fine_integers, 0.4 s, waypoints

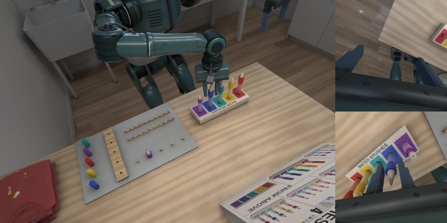R 477 -90 122, 0 0 -100, -62 -78 0, 30. L 463 278 244, 0 0 -100, 0 -100 0, 110. Base. Camera 829 -492 640, -57 32 -75, 62 77 -14
47651,-8990,12172,29661,-10310,54,2984,46275,27807,24390,31415,2,3,11000,0,0,0

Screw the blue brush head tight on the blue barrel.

47655,-8979,12216,31429,-162,60,1664,46241,27816,24404,31416,1,1,11000,-20,12,0
